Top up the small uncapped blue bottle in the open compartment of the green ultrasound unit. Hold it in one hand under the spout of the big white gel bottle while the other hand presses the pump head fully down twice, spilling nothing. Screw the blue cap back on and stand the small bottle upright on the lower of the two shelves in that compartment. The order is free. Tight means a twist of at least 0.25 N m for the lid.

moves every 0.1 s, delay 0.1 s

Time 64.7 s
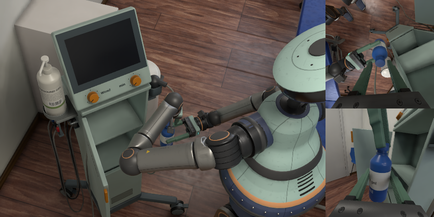C553 R517887508408503461461500592054e624837523 L522871511499597524400500497044e489812431

L501499499483500499500
L501499499487500500500
L501499499492500500500
L501500499496500500500
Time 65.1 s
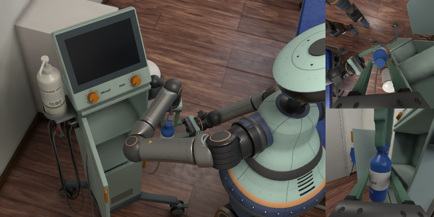C553 R517887508408503461461500592054e624837523 L523871510500600501400500497044e492812445

hold
L500500500
hold
L500500500500499500500
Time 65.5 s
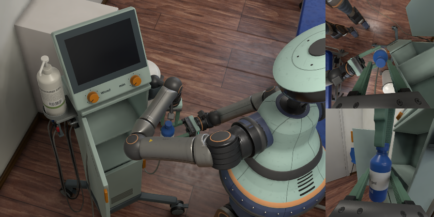C553 R517887508408503461461500592054e624837523 L523871510500600500400500497044e492812446

L500500500500491500500
L500500500500481500500
L500500500500469500500
L500500500499458500500
